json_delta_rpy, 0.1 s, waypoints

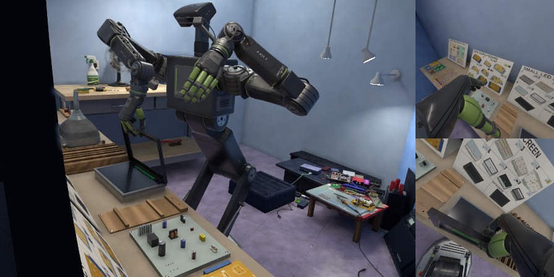R 385 47 193, -41 6 -91, 88 -24 -41, 0, tips 15 39 124, 23 51 126, 6 53 125, -10 43 56, -22 42 51. L 438 329 388, 36 -42 -84, -76 -65 1, 96, tips 15 12 123, 21 -106 124, 4 -106 125, -13 -107 122, -28 -104 102. Base. Camera 1064 946 513, -73 -62 -29, -66 75 5

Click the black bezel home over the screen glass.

{"right": {"position": {"x": -0.4, "y": 0.0, "z": -0.9}, "rotation": {"roll": -0.2, "pitch": -0.7, "yaw": 0.0}, "thumb": {"thumb_x": 4.0, "thumb_y": 6.6, "thumb_z": -3.0}, "index": {"index_x": -1.0, "index_y": -4.9, "index_z": -1.7}, "middle": {"middle_x": -0.2, "middle_y": -3.0, "middle_z": -1.1}, "ring": {"ring_x": -0.2, "ring_y": 0.3, "ring_z": -0.5}, "little": {"little_x": 0.8, "little_y": -0.8, "little_z": 0.8}}, "left": {"position": {"x": 0.3, "y": 0.3, "z": -0.2}, "rotation": {"roll": 0.0, "pitch": 0.0, "yaw": -0.4}}, "base": {"forward": 0.2, "left": -0.7, "turn_left": 0.0}}
